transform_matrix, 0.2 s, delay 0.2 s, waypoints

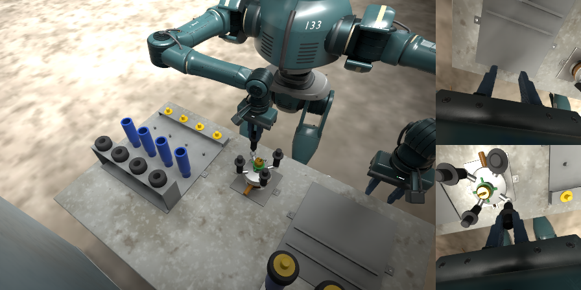R 342 -2 913, -1 -1 -100, -9 -100 1, 16. L 416 367 950, 1 0 -100, -4 -100 0, 40. Base. Camera 868 186 1537, -54 -34 -77, -48 88 -5
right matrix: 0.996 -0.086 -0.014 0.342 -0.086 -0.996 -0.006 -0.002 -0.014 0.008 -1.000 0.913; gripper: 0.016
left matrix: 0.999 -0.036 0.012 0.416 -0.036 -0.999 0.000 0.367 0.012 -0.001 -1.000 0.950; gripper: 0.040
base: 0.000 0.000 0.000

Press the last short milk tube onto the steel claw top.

right matrix: 0.996 -0.087 -0.014 0.340 -0.087 -0.996 -0.004 -0.003 -0.014 0.005 -1.000 0.899; gripper: 0.008
left matrix: 0.999 -0.048 0.008 0.417 -0.048 -0.999 -0.005 0.367 0.008 0.004 -1.000 0.950
